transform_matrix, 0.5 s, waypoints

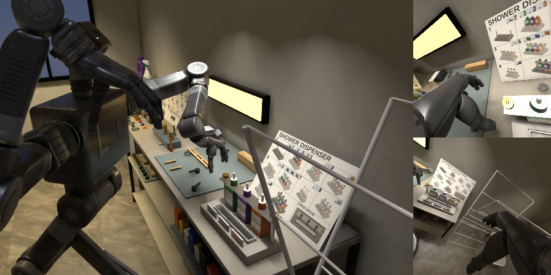R 322 -344 548, 0 0 -100, 89 45 0, 96, tips 15 -12 123, 21 106 124, 4 106 125, -13 107 122, -28 104 102. L 387 243 173, 14 -1 -99, -37 -93 -5, 83, tips 15 2 125, 24 -95 125, 6 -95 125, -10 -40 66, -21 -39 60. Base. Camera 596 -845 736, -21 90 -37, 98 22 -2
right matrix: -0.448 0.894 0.000 0.322 0.894 0.448 0.002 -0.344 0.002 0.001 -1.000 0.548; gripper: 0.096; thumb: 0.015 -0.012 0.123; index: 0.021 0.106 0.124; middle: 0.004 0.106 0.125; ring: -0.013 0.107 0.122; little: -0.028 0.104 0.102
left matrix: 0.917 -0.374 0.140 0.387 -0.377 -0.926 -0.005 0.243 0.132 -0.048 -0.990 0.173; gripper: 0.083; thumb: 0.015 0.002 0.125; index: 0.024 -0.095 0.125; middle: 0.006 -0.095 0.125; ring: -0.010 -0.040 0.066; little: -0.021 -0.039 0.060
base: 0.000 0.000 0.000

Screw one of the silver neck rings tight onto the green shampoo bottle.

right matrix: -0.448 0.894 0.001 0.321 0.894 0.448 0.001 -0.343 0.001 0.001 -1.000 0.548
left matrix: 0.978 -0.189 0.093 0.296 -0.189 -0.982 -0.004 0.365 0.092 -0.014 -0.996 0.146; gripper: 0.073; thumb: 0.015 -0.002 0.125; index: 0.024 -0.089 0.125; middle: 0.006 -0.089 0.125; ring: -0.010 -0.040 0.065; little: -0.021 -0.038 0.060
